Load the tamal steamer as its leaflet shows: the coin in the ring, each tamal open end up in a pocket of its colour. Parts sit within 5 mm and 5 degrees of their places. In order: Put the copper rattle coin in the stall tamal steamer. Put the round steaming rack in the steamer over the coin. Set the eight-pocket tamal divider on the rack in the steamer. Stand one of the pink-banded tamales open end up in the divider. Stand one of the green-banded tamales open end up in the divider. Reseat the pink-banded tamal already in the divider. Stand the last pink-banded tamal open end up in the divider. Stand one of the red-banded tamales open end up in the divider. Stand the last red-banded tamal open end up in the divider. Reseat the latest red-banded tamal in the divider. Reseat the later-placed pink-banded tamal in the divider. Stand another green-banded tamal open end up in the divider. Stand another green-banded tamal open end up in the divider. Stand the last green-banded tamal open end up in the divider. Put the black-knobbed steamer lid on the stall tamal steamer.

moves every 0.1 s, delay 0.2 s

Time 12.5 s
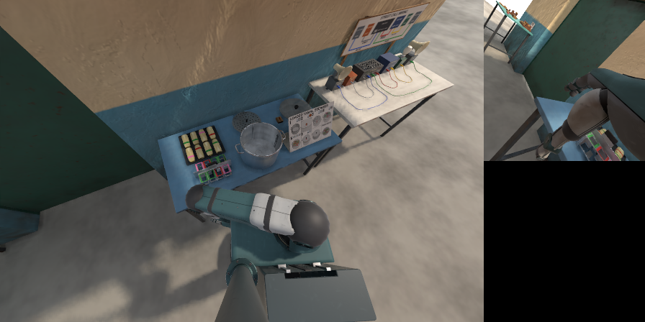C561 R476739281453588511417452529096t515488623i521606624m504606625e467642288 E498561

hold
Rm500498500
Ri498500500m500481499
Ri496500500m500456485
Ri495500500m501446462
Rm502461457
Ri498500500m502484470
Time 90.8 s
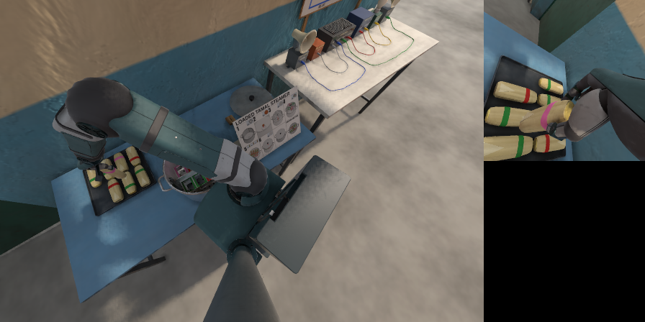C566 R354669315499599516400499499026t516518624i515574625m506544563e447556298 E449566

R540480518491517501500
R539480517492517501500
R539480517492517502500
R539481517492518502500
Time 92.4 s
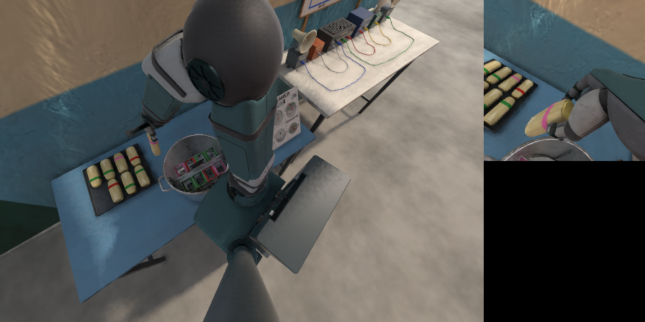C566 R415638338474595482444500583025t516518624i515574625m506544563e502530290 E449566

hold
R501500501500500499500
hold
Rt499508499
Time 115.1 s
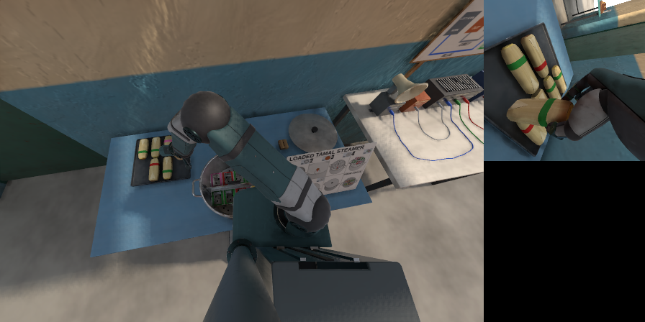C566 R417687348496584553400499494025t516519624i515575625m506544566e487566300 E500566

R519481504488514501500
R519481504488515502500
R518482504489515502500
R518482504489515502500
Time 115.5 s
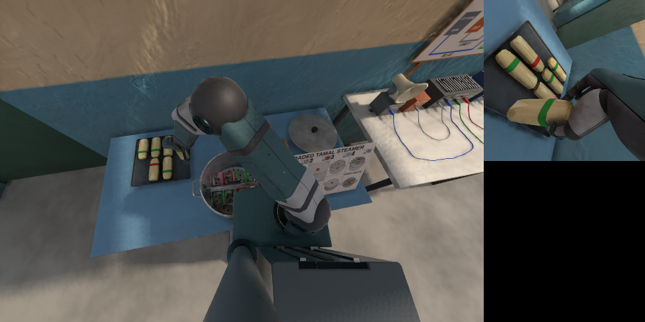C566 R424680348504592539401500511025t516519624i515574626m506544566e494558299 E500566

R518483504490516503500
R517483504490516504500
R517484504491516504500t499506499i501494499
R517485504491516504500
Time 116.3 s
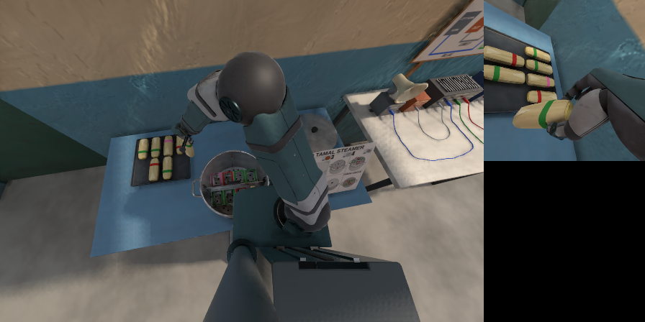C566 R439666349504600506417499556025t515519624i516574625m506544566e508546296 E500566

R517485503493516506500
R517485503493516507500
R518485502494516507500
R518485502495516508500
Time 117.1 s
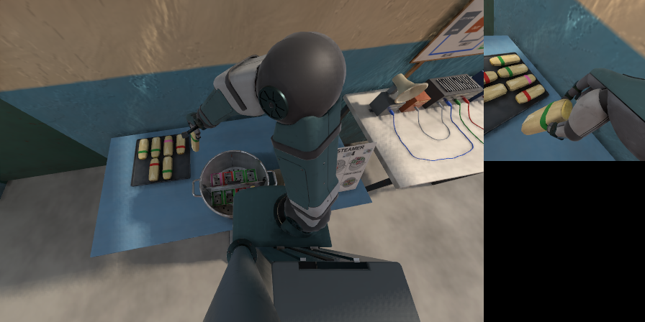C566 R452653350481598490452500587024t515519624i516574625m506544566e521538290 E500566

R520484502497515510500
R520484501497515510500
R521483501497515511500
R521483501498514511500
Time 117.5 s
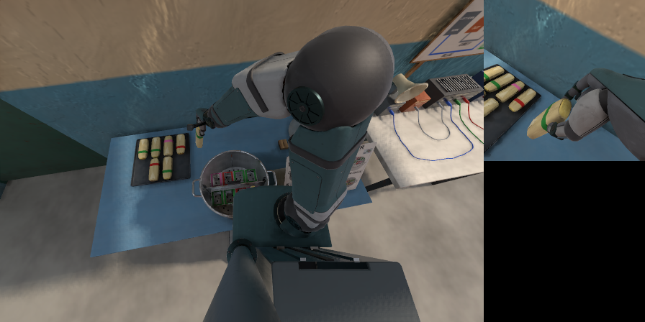C566 R459648351467594490470500595024t515519624i516574625m506544566e528534284 E500566

R521484501499513511500t502505499i500494499
R517486501499511509500
R513490500499508507500
R507495500500504504500
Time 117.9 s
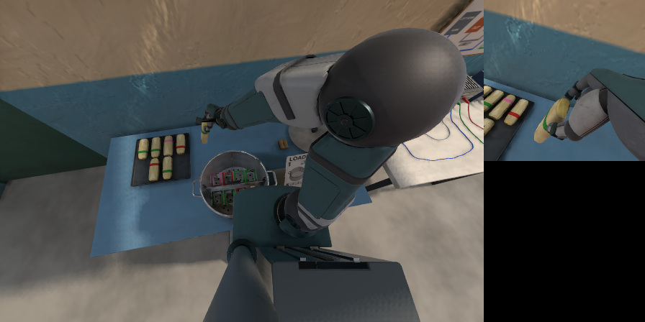C566 R467639351449586497493500600024t515519624i516574625m506544566e536531277 E500566

hold
R501499501
hold
hold
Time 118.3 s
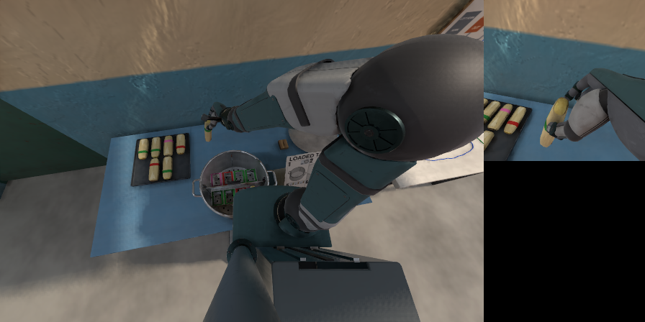C566 R470636352443582501501500600024t516519624i515574625m506544566e539531274 E500566

B494500499
R500500500 B483500498
B469500496
B457500495
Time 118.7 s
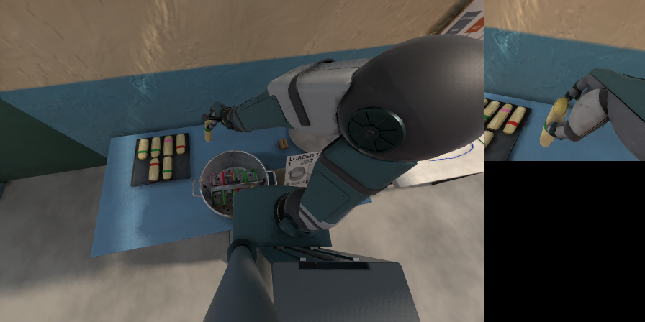C566 R471637352443582500501500600024t516519624i515574625m506544566e539531273 E500566

B448500494
B441500492
B435500491
B433501490
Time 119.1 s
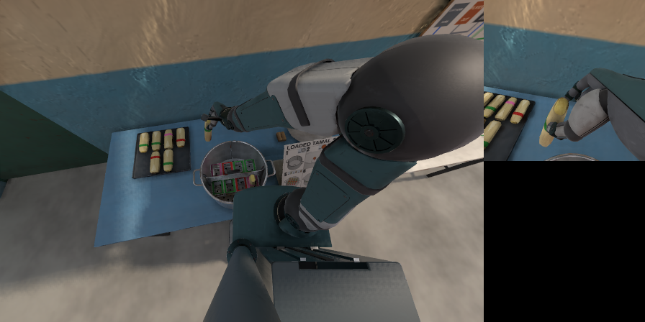C566 R470637352443582500501500600024t516519624i515574625m506544566e539531274 E500566

B433501490
B437501491
B443500493
B451500494
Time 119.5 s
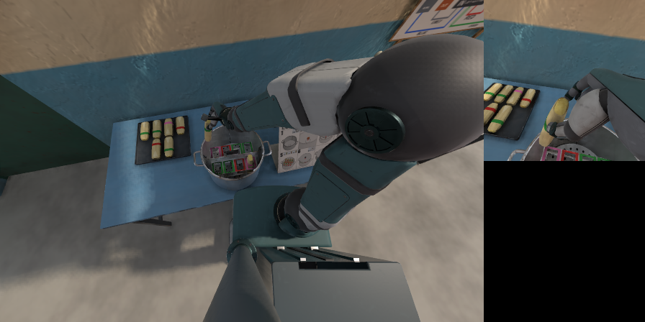C566 R470636352443582501501500600024t516519624i515574625m506544566e539531275 E500566

Rt500506499 B461500494
B473500495
B486500498
hold
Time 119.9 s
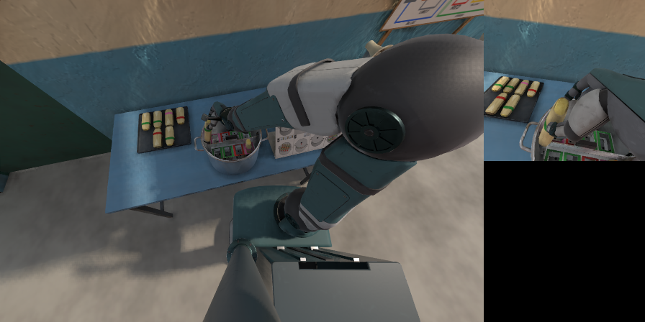C566 R471636352443582501501500600024t516519624i515574625m506544566e539531275 E500566

hold
hold
hold
hold
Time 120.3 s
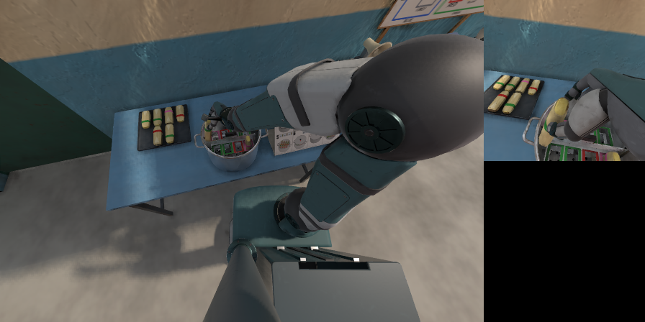C566 R471637352443582501501500600024t515519624i515574625m506544566e539531274 E500566

hold
R500502500500499499500
R500515500500497496500
R499531501500494492500
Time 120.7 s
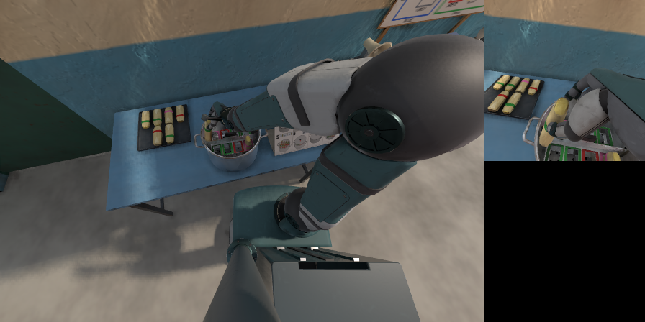C566 R471636352443582501501500600024t515520624i515574625m506544566e539531274 E500566

R498544502501491489500
R498548502501489488500
R500541500501490489500
R500529500501492492500
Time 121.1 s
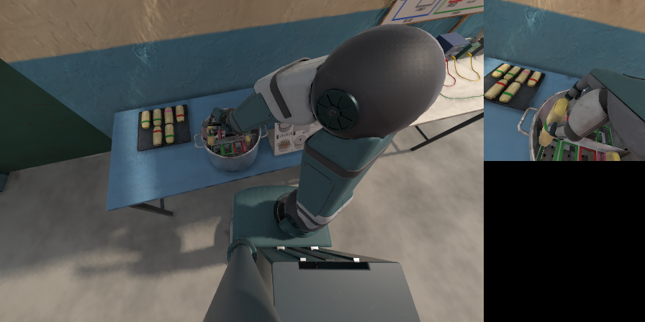C566 R470648352452588497492500600024t515520624i515574625m506544566e532533283 E500566

R500515500501496496500
R501506500
hold
R501500500500500500500
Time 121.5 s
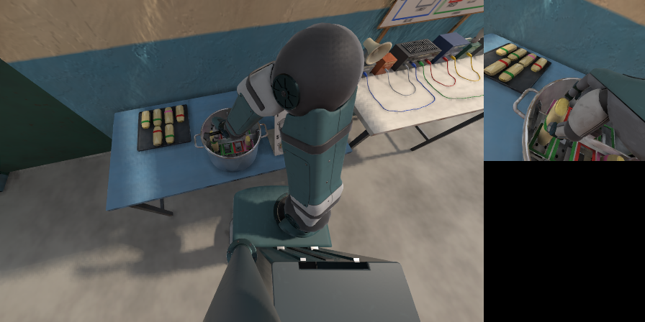C566 R471662352464593493481500598024t515520624i515574625m506544566e525538292 E500566

R500500500
hold
hold
R501503499
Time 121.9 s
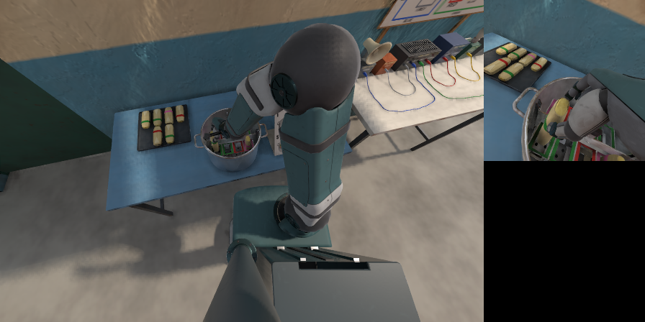C566 R471662352464593493481500598024t515520624i515574625m506544566e525538293 E500566

R501508499
R501510500
R501511500
R501513500
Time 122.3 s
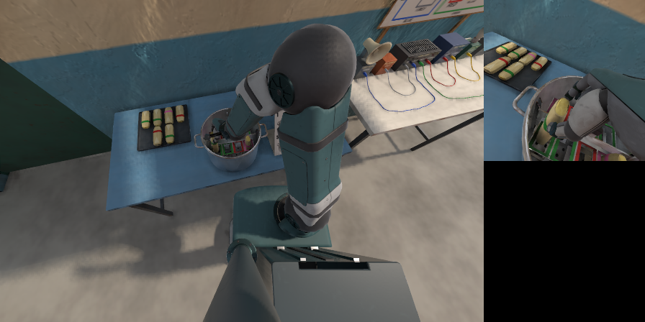C566 R471664352464593493481500598024t515520624i515574625m506544566e524539294 E500566

R501517500
R501519500
R501520500
R501519501
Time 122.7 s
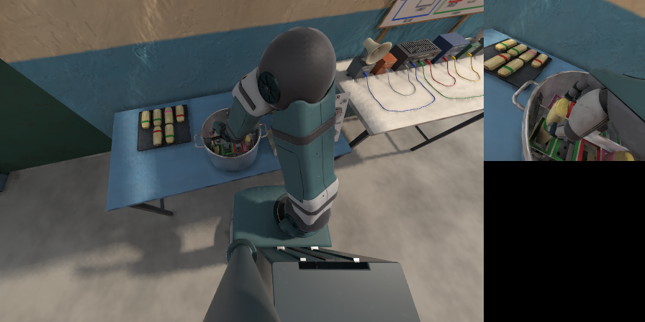C566 R471670352464593493481500598024t515520624i515574625m506544566e520542299 E500566

R501519501500500500500
R501519501
R501517500
R501514500
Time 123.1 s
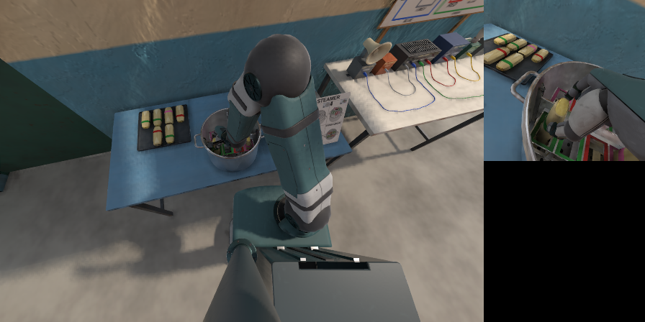C566 R471678352464593493481500598024t515520624i515574625m506544566e516547305 E500566

R501511500
R501507500
hold
hold
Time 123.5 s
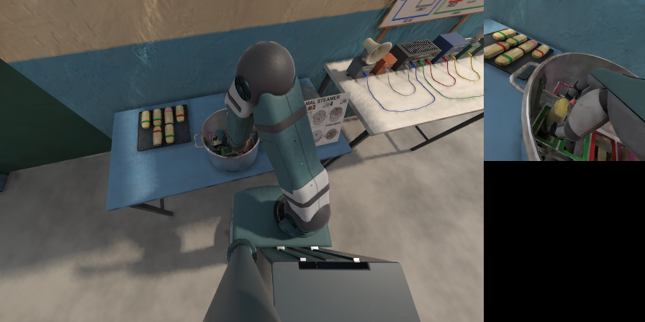C566 R472684352464593493481500598024t515520624i515574625m506544566e513552309 E500566

R500500500
Rt499504500i500496500
R499501500t500501500i500499500
Rt500499500i500501500
Rt500497500i500503500
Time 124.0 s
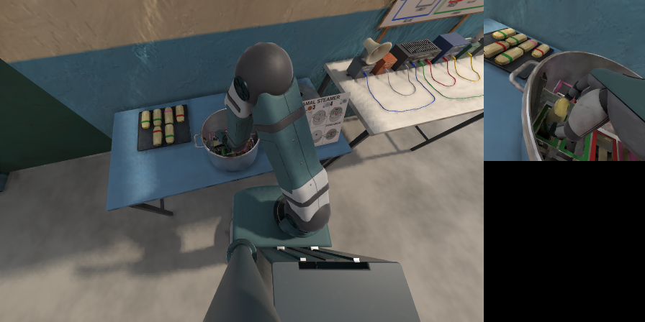C566 R472685352464593493481500598024t516519624i515574625m506544566e512552310 E500566

R500500501t500496500i500504500
hold
Ri500502500
hold
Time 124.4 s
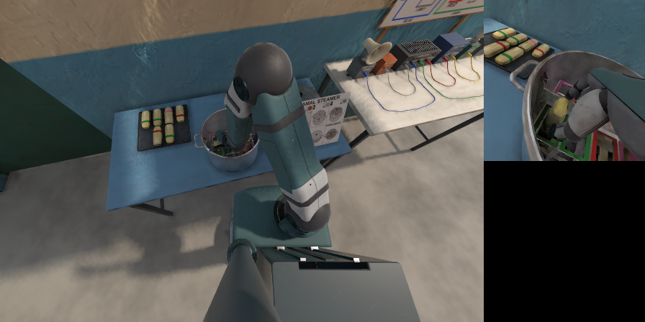C566 R471685352464593493481500598029t516516624i515577625m506544566e512552310 E500566

Ri500501500m500500504
Ri500501500m500500506
Ri500501500m500500506
R500499500t499498500i500502500m500500504
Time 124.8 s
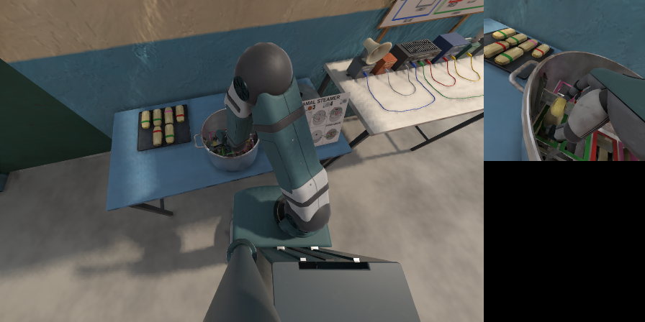C566 R471685352464593493481500598031t516514624i515578625m506544567e512552310 E500566

R500490500m500500503
R501478500
R505471500500500499500
R511472501500500498500
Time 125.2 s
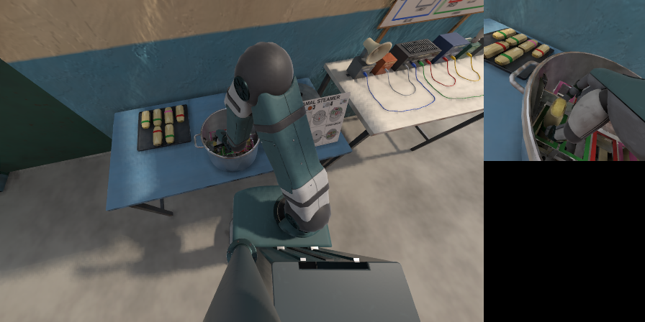C566 R471684352464593493481500598034t515513624i515580625m506544573e513551309 E500566

R525476505501500495500
R540481508501500492500
R549484509502500490500
R552485510502500489500
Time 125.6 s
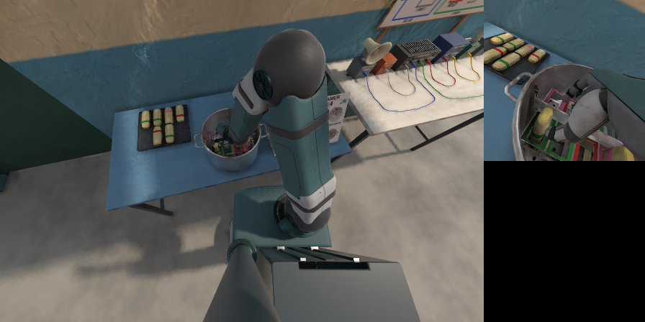C566 R475673353466594494482500598034t515513624i515581625m506544574e521542301 E500566

R552485511502500489500
R552486511502499489500
R544488510501499490500
R534491507501499492500
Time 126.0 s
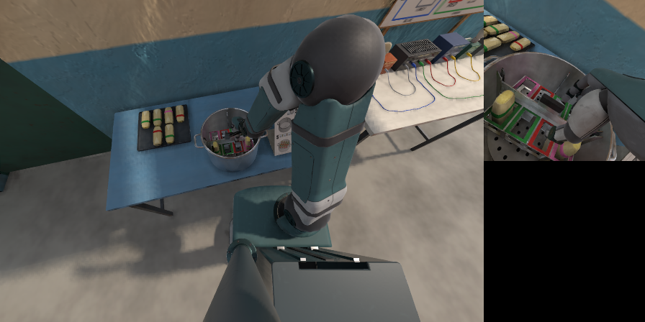C566 R497666357481598497482500598034t515513624i515581625m506544574e533537294 E500566

R522495505
R512498503500500498500
R505499502500500499500
hold
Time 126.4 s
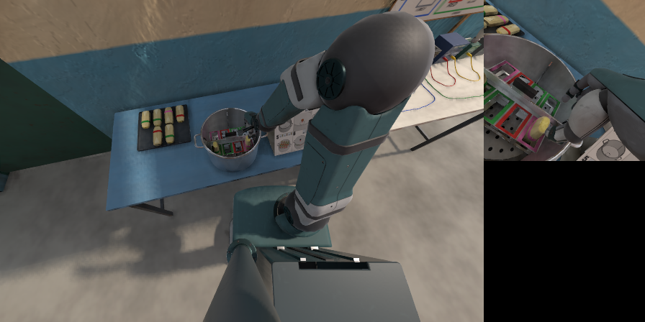C566 R511662360492600498480500598034t515513624i515581625m506544574e538534290 E500566

R501500500
hold
R501501500
R500512500
R499525501
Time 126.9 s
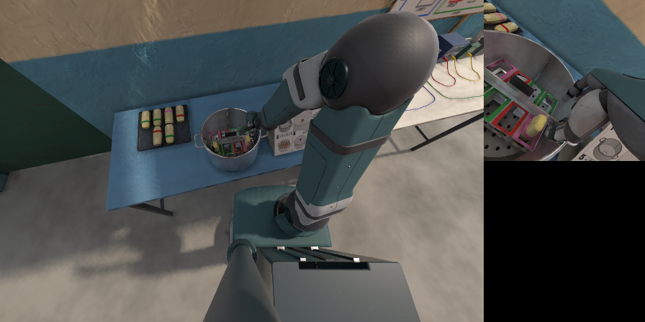C566 R512662360493600499481500598034t515513624i515581625m506544574e539534290 E500566

R498534501
R498535501
R499529500
R500521500
